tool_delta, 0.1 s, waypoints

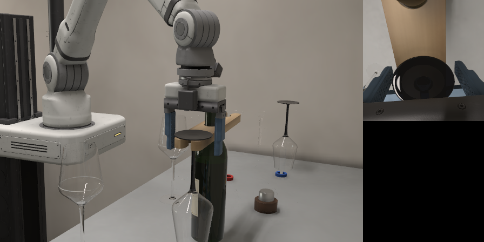R 29 205 787, 1 100 0, 91 -1 -42, 90. Base. Camera 1241, 0 19 98, 100 -2 0

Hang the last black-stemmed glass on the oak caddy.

R500500499500500499503 B500500500
